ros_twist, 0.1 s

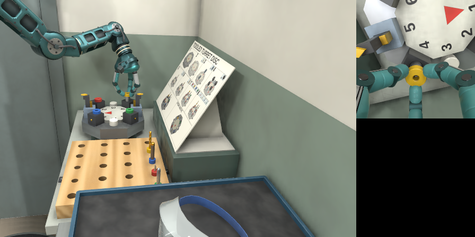R 458 329 989, 1 0 -100, -81 58 -1, 23, tips 0 -19 152, 17 10 152, -17 10 152. Base. Camera 636 -767 1387, 3 91 -42, 100 0 6

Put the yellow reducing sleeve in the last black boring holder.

twist: {linear: {x: -0.002, y: -0.001, z: -0.021}, angular: {x: 0.00, y: 0.00, z: 0.00}}
gripper: {position: 0.008}
thumb: {thumb_x: 0.000, thumb_y: 0.000, thumb_z: 0.000}
index: {index_x: 0.000, index_y: 0.000, index_z: 0.000}
middle: {middle_x: 0.000, middle_y: 0.000, middle_z: 0.000}
cmd_vel: {linear: {x: 0.000, y: 0.000}, angular: {z: 0.00}}
